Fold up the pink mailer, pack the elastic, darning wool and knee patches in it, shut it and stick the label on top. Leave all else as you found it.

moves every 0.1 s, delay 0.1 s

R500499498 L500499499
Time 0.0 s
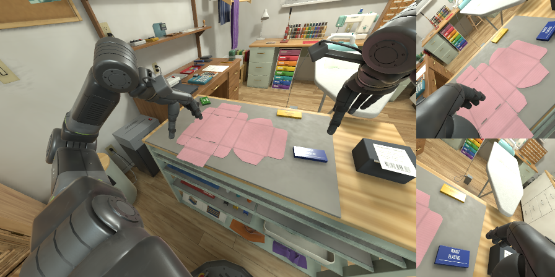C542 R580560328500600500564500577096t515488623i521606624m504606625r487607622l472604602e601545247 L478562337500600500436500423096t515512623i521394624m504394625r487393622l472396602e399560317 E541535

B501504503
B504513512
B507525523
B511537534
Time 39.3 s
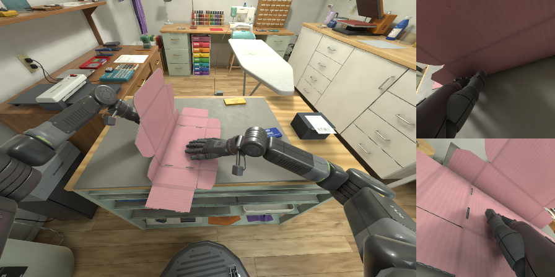C548 R504620328482598508408481535026t555604574i527641600m499650605r482645597l461621588e606591288 L437614359499600500407499464031t555396574i526356597m504345600r482355597l460379588e398566279 E491539

R514480507499496501500m508492508l500502497 L458481468500506500500i501499498m500502503
R527468516501495506500m509493507 L464483460500506500500i500503503e467493467
R538465523504494512500i500502497m503501499 L471485454500505500500i499504504m500502503e467493463
R535475521504495512500i500501499m499507494 L477487451500505500500e469494460
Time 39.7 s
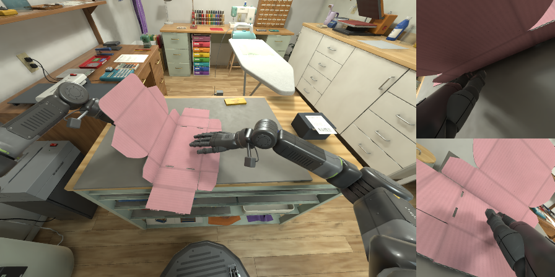C548 R511612332476597508408475530024t555604574i527644597m508643612r482645597l461621588e611587286 L423607346499600500404499471031t555396574i528355595m505345601r482355597l461379588e387564268 E491539

R521487513i500500499m496508492l499502497 L481490448499504500500i499501501
R506496504501499502500i500499501m496506493 L483493448499504500500
L484495447499504499500
Rm499503497 L488496457499504499500
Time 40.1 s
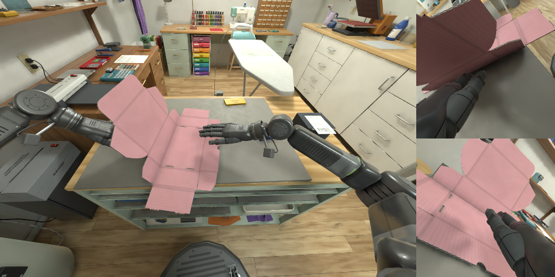C548 R518608337467594509410466526028t555604574i527644596m505651605r482645597l461621588e616583282 L416604329499600501403499476030t555396574i527357596m505347602r482355597l461379588e375563252 E491539

L494497477
L499499494
R500500500 L501500500
Rm500500499
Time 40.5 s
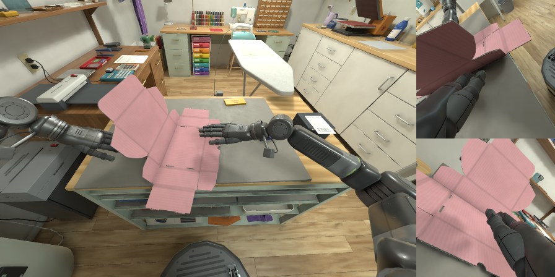C548 R518608338467594510410466526029t555604574i527644597m504654602r482645597l461620588e617584282 L413603318500600500402500480029t555396574i526357596m505347602r482355597l461379588e371562242 E491539

Rm500499500
Rt511492505i499495506m500497503
Rt523467521i497484516m500487511r501494506l500502498
Rt515437539i496476521m500476518r502486513l503497504
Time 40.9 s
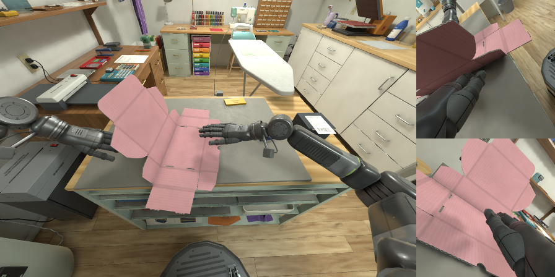C548 R518608337467594510410466526031t560601576i526641600m504652603r482645597l461621588e617583282 L413603318500600500402500480029t555396574i526357596m505347602r482355597l461379588e371562242 E491539

Rt481413546i495469521m500462519r504472520l507493507
Rt442412531m500466512r504473518l510485513
Rt448441514i498485507m500477506r503478511l508488510
Rt464468499r501487505
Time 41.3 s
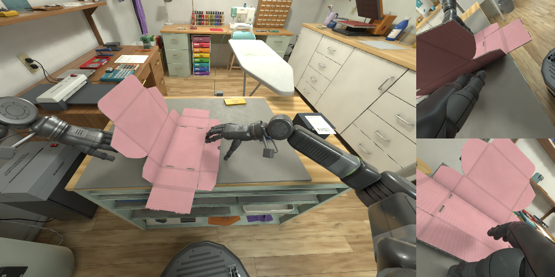C548 R517607337467594509410465526083t545513625i521610623m504612624r487617619l469611597e617584282 L413603318500600500402500480029t555396574i526357596m505347602r482355597l461379588e371562242 E491539

Rt475476495l502496503
Rt480478493r500497501
Rt479479492
Rt482481492
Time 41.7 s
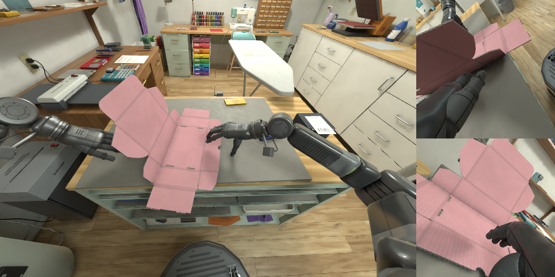C547 R517606337468594509410466527096t521493625i521606624m504606625r487607622l472605602e617583283 L413603318500600500402500480029t555396574i526357596m505347602r482355597l461379588e372562243 E491539

Rt484485492
hold
Ll500501500
Rt495496497
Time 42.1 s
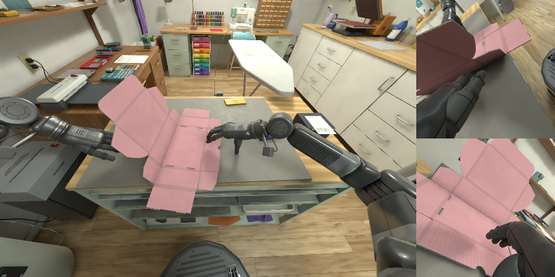C548 R518607337468594509409467527096t509480619i521606624m504606626r487607622l472605602e617583283 L413603318500600500402500480029t555396574i526357596m505347602r482355597l461379588e371562243 E491539

R503500504501498504500t503509504i500491501m500495500r500495500l500496502 L502496490500499502500
R505490512502494510500t506517505i500485501m500489500r500489500l500492504 L505491469500498504500l499496495
R506482520504491515500t506520506i500485501m500489500r500489500l500492504 L508485450499497505500
R505480522504490518500i500495500m500489500r500489500 L511483441499497506500
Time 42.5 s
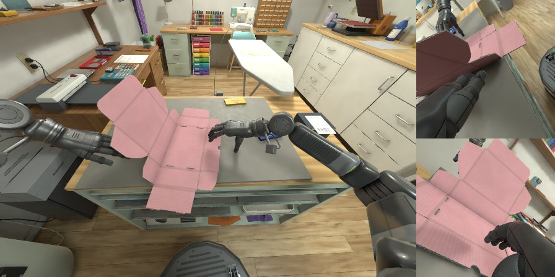C548 R518605340461592509411460522091t512490623i521594625m504599626r487599622l472599605e616584283 L414601310496600500402496478029t555396574i526357596m505347602r482355597l461381590e370561238 E491539

R504488520504491518500t502511501i500496500m500495500r500496500l501495503 L515482442498497506500
R502503518504492518500t501504500m500495500r500496500l501494503 L520482444498497506500
R502512514503494514500t500503500m500496500r500496500l500498501 L528481451498497506500
R501509507502497508500t500502500l500497501 L539481462498497506500
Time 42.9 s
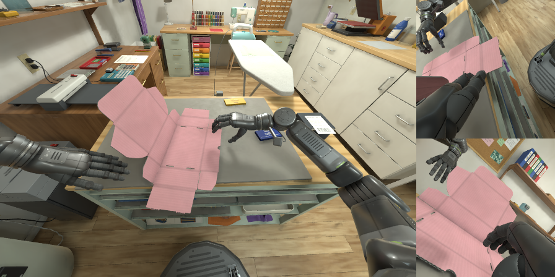C548 R519601348442581508420442511073t515502625i521589625m504592626r487593622l473594608e611591284 L419595291489599498404489475029t555396574i526357596m505347602r482355597l461379588e366555221 E491539

R501502502t500503500 L548481477498496505500e502496523
L555484494498494504500e506499549
Rt500504500i500496500m500498500 L555487508499490502500e511499560
Rt500499500i501500500m499500500 L552491518500485500500e515500561
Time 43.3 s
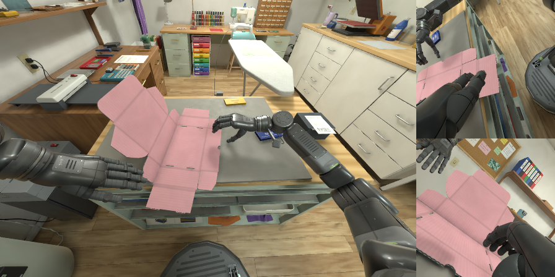C548 R518603350436577507424436508068t515505625i521588625m504588626r487589622l473591609e608595283 L439588282481598495407480468029t555396574i526357596m505347602r482355597l461379588e367553228 E491539

Rt500504500i500498500m500499500 L543493522501481498500e517498551
Rt500499500i500502500m500501500 L535496523502480497500e515500540
L527497523502479496500e514499530
L521499523503479496500
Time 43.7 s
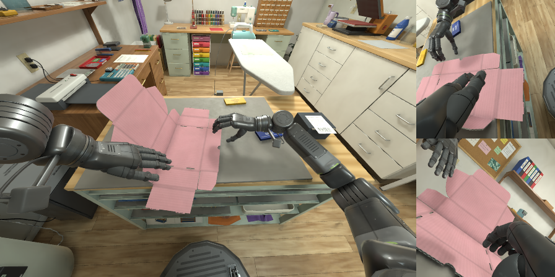C548 R518603349436577507424436508066t515507625i521587625m504588626r487589622l473590609e608595283 L455586290485598492417483446029t555396574i526357596m505347602r482355597l461379588e373553248 E491539

L517501522503479497500
L515502522504480497500
L513502521504479497500
L510502521504479497500
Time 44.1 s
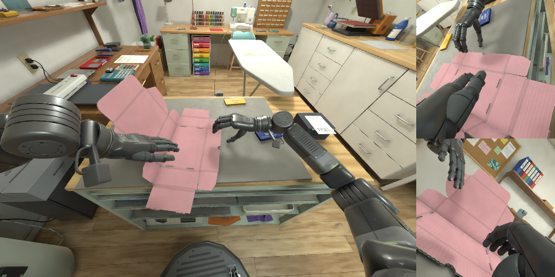C548 R518603349436577507424436508067t515505625i521588625m504588626r487589622l473590609e608595283 L462587300491599492435489425029t555396574i526357596m505347602r482355597l461379588e377553258 E491539

L508502520505480498500
L506503520505480498500
L505504519505480498500
L502504520505479497500
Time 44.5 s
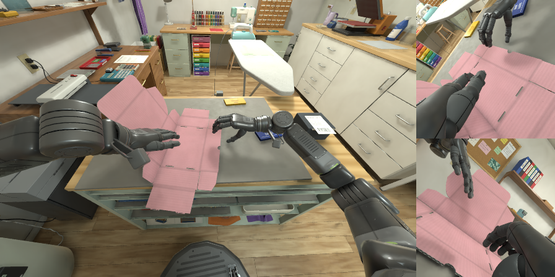C548 R518603349436577507424436508067t515505625i521588625m504588626r487589622l473590609e608595283 L465588308496600496459495409029t555396574i526357596m505346602r482355597l461379588e382554264 E491539

L497504522505480498500l500501500e508501510
L488504525505481498500
L479502523504485499500
L471501514503492499500l499496495
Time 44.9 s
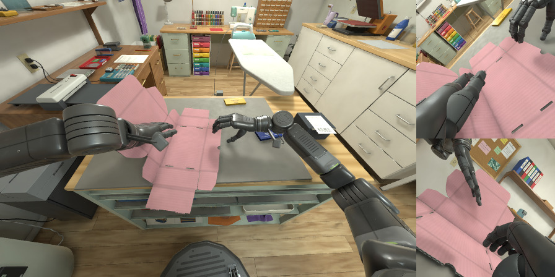C548 R518603349436577507424436508067t515505625i521588625m504588626r487589622l473590609e608595283 L464589316499600501482501402029t555396574i526357596m505346602r482355597l461381590e385555268 E491539

L467499507
L465499503
L466499503500500500500
L467499503
